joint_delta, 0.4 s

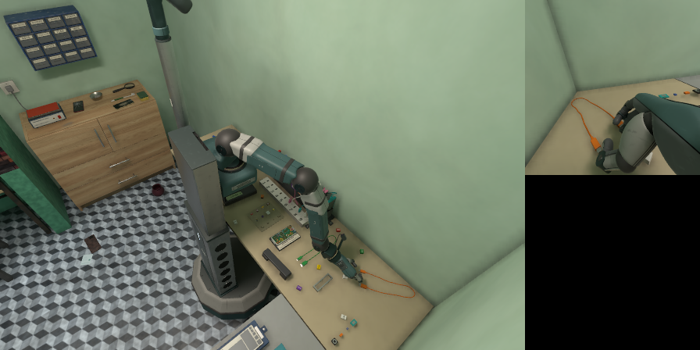R joints 65 88 78 -44 61, 376 -578 39, 70 -24 -67, -33 -95 0, 18, tips 17 24 106, 17 70 108, 6 44 74. Torso joints 806. Base. Camera -306 -786 1249, 38 57 -73, 84 -55 1

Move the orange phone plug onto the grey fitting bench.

R492521466506510499t500500500i500500500m500500500
